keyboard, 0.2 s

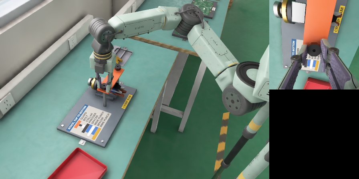R -81 661 672, 0 100 0, 97 0 -23, 27. Base. Camera 806, 4 71 70, 100 -6 0

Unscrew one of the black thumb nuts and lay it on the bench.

> q26 x8
